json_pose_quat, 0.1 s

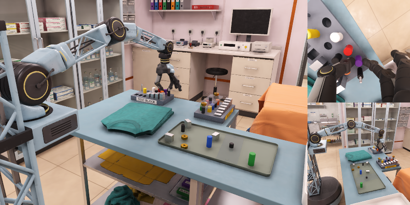R 1000 -38 68, 4 -1 -100, 77 -64 4, 16, tips 0 -21 176, 30 95 176, 0 18 178, -30 95 176. Base. Camera -392 -756 537, 81 47 -34, 50 -86 0
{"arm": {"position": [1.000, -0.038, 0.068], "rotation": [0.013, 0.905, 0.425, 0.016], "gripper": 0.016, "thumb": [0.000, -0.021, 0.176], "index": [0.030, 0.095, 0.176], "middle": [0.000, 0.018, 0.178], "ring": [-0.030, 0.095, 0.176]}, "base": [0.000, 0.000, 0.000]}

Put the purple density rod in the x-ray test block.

{"arm": {"thumb": [0.000, -0.022, 0.176], "middle": [0.000, 0.019, 0.178], "ring": [-0.030, 0.094, 0.176]}}
